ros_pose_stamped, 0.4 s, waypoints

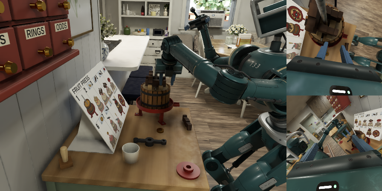R 325 -323 446, 30 95 -7, 86 -30 -41, 110. L 484 34 220, 3 -44 -90, -100 -7 0, 40. Base. Camera 520 965 550, 7 -92 -40, -100 -8 2
right_pose: {position: {x: 0.3253, y: -0.3228, z: 0.4457}, orientation: {x: -0.668, y: -0.298, z: -0.454, w: 0.509}}
right_gripper: {position: 0.1100}
left_pose: {position: {x: 0.4835, y: 0.0343, z: 0.2199}, orientation: {x: 0.712, y: -0.666, z: 0.165, w: 0.153}}
left_gripper: {position: 0.0403}
base: {forward: 0.0000, left: 0.0000, turn_left: 0.000}

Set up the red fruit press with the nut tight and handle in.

right_pose: {position: {x: 0.3253, y: -0.3227, z: 0.4458}, orientation: {x: -0.668, y: -0.298, z: -0.454, w: 0.509}}
left_pose: {position: {x: 0.3885, y: 0.0680, z: 0.1032}, orientation: {x: 0.738, y: -0.640, z: 0.161, w: 0.140}}
